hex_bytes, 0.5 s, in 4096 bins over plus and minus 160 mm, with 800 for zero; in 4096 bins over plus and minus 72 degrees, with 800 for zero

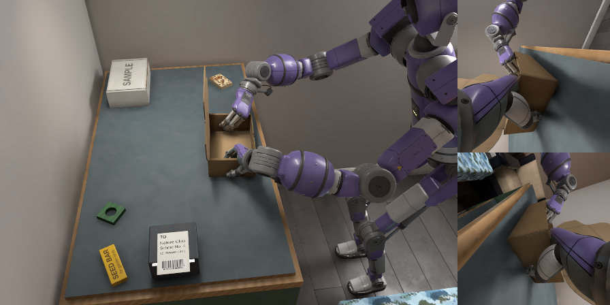R -1 894 1069, -61 78 -15, 2 -18 -98, 3, tips 15 33 123, 21 50 125, 5 52 126, -12 55 122. L 3 891 855, -60 79 8, -8 5 -100, 3, tips 17 -35 123, 22 -53 125, 7 -53 125, -12 -53 122. Base. Camera 1796, 0 69 72, 100 0 0

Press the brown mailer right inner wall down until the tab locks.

61C7CF96E79A81F788FFF8008008008008008008008008008008008006F97EE8D679C7F6778FFF800800800800800800800800800800800800800800800
